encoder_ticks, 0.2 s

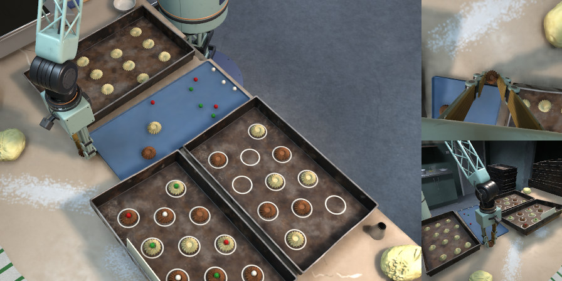R joints 96 54 92 0 34 25, -53 -846 896, 0 0 -100, -86 50 0, 36. Torso joints 222. Base. Camera 534 -1454 2111, -16 52 -84, 95 31 1
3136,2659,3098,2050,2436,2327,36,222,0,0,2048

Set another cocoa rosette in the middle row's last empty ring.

3135,2646,3098,2050,2449,2328,34,222,0,0,2048
